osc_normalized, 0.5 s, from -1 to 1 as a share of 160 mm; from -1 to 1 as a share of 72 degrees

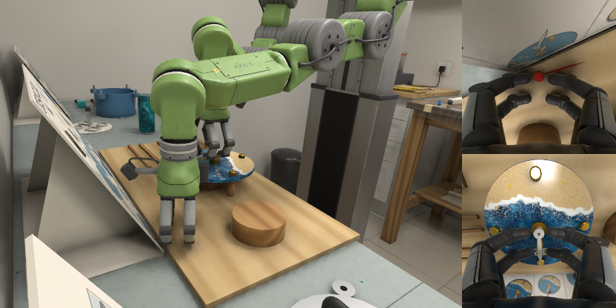R 500 81 83, -1 0 -100, 5 100 0, 23, tips 19 -19 130, 18 19 131, -18 19 131, -18 -19 131. L 648 231 11, 0 0 -100, -46 -89 0, 23, tips 18 20 130, 18 -19 130, -18 -19 131, -18 19 131. Base. Camera 851 661 340, -54 -76 -35, -83 56 6

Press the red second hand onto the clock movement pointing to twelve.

[0.000, 0.000, 0.000, 0.000, 0.000, 0.000, 0.64, 0.000, 0.000, 0.000, 0.000, 0.000, 0.000, 0.000, 0.000, 0.000, 0.000, 0.000, 0.000, -0.002, 0.000, -0.003, 0.000, 0.000, 0.000, 0.81, 0.000, -0.037, 0.006, 0.000, 0.032, 0.000, 0.000, 0.035, 0.000, 0.000, -0.032, 0.000, 0.000, 0.000, 0.000]
